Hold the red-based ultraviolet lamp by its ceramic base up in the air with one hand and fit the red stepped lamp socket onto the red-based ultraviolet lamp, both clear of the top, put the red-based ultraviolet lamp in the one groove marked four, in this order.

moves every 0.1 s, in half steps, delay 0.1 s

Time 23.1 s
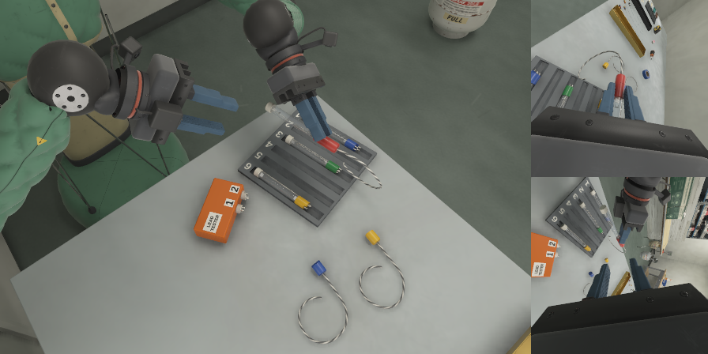C559 R481619347579559518551421533036e342657298 L520647356546551427447450432017e502687500

L502504501530500473500
L502502501527502473500
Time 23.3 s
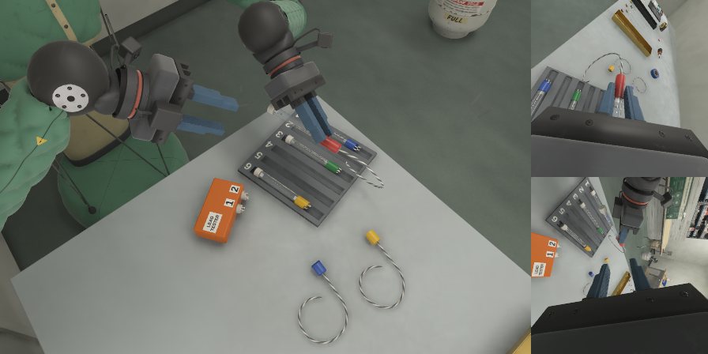C559 R481619347579559518552421533036e342657298 L521647356550553431444460428017e504686499

L503504503527502473500
L503516503527502473500
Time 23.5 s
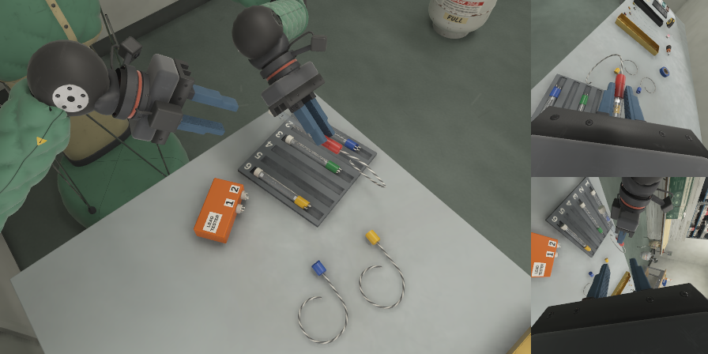C559 R481619347579559518551421533036e342657298 L522648356556555438439476424017e507681498

L502532501527502476500e512478494
L500556500520502482500e516472513
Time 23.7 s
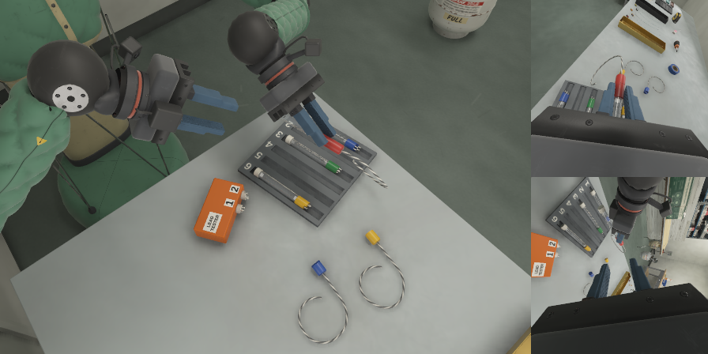C559 R481619347579559518551421533036e342657298 L522651356561555443437490423017e509678497

L498570499510500490500e533442535
L499580502504500495500e541422538
